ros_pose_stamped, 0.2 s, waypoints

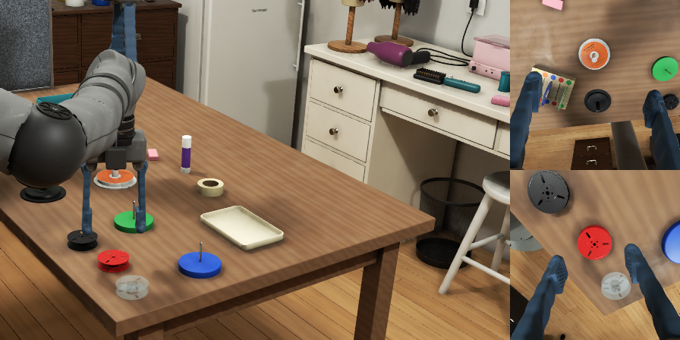R 496 -46 82, 0 0 -100, 100 -7 0, 72. L 564 327 276, 0 0 -100, 6 -100 0, 124. Camera 333 -1256 680, 30 88 -37, 95 -29 7
right_pose: {position: {x: 0.4955, y: -0.0457, z: 0.0821}, orientation: {x: -0.730, y: -0.683, z: 0.003, w: 0.000}}
right_gripper: {position: 0.0724}
left_pose: {position: {x: 0.5640, y: 0.3266, z: 0.2758}, orientation: {x: -1.000, y: -0.031, z: 0.000, w: 0.000}}
left_gripper: {position: 0.1240}

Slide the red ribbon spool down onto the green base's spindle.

right_pose: {position: {x: 0.4947, y: -0.0436, z: 0.0741}, orientation: {x: -0.709, y: -0.705, z: 0.003, w: 0.000}}
left_pose: {position: {x: 0.5640, y: 0.3267, z: 0.2758}, orientation: {x: -1.000, y: -0.031, z: 0.000, w: 0.000}}
